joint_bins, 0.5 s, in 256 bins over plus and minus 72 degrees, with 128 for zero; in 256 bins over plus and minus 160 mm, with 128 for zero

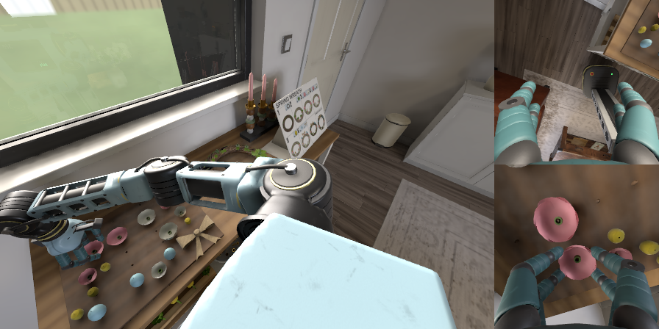R joints 71 5 -73 49 -114 88 87, 582 -54 42, 1 0 -100, -69 72 -1, 36, tips 19 -26 131, 19 27 131, -19 29 131, -19 -25 131. L joints 119 81 -92 126 -70 108 -41, 346 307 282, 0 0 -100, 0 -100 0, 112, tips 19 66 131, 19 -66 131, -19 -66 131, -19 66 131. Torso joints 698. Base. Head -67 45. Camera 86 -73 580, 27 -65 -71, -92 -39 0

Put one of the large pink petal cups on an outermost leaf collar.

134 130 130 133 131 135 130 48 128 128 128 128 128 128 128 128 128 128 128 128 128 128 128 128 128 128 128 255 128 128 128 128 128 128 128 128 128 128 128 128 128 128 128 128 128 128
